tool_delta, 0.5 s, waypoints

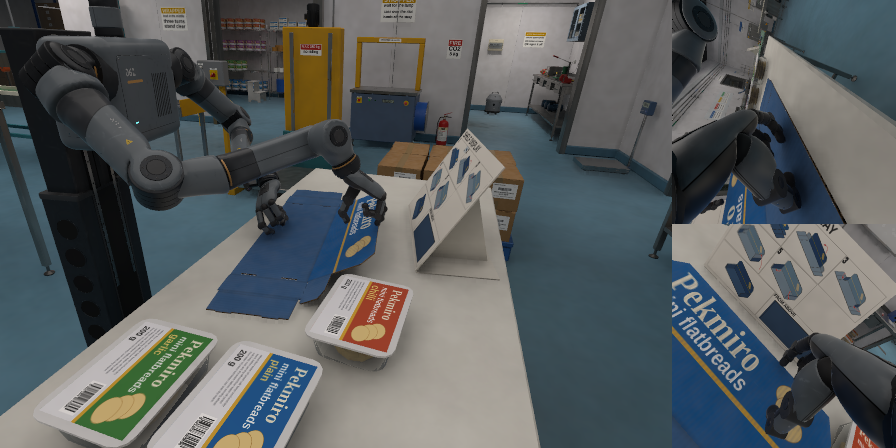R 75 378 850, -10 99 -1, 99 10 7, 40, tips 17 8 118, 27 85 124, 6 44 75, -13 41 67. L -144 468 983, 53 82 -21, 22 10 97, 28, tips 18 -16 107, 27 -77 109, 6 -44 75, -13 -40 67. Base. Camera 476, 1 42 91, 100 -3 0

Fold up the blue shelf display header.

R489528537508500502520t500487505i501512502m500500500r500500500 L509504516499502499506t507503502i500496502m500500501r500499499
